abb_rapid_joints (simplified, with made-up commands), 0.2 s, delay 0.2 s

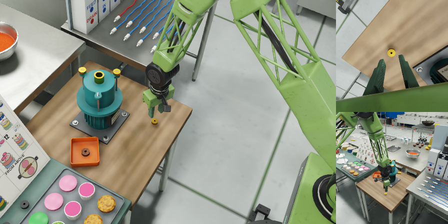R joints 8 48 120 1 11 17, 735 -99 61, 0 0 -100, 45 89 0, 34. Torso joints 681. Base. Camera 418 722 1190, 19 -59 -78, -88 -45 12
MoveAbsJ [8.4,48.4,120.3,1.0,11.5,17.3], v10, fine, tool0;
g_MoveTo 34.2;
Set_torso [681.2];
Set_base [0.0,0.0,0.0];

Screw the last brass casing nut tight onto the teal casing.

MoveAbsJ [8.5,50.8,120.2,0.5,9.1,2.4], v60, fine, tool0;
Set_base [0.0,-0.2,0.0];
